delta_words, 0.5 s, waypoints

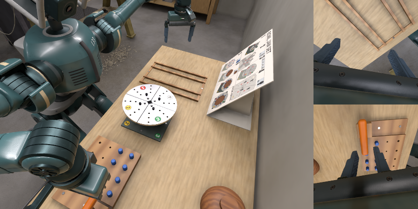R -134 437 120, 0 100 1, -97 0 26, 34. L 122 414 796, 1 100 1, -99 1 -15, 106. Base. Camera 617, 4 75 67, 100 -5 0

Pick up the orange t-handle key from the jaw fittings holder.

R left 7 down 12 near 17 cw 9 L right 0
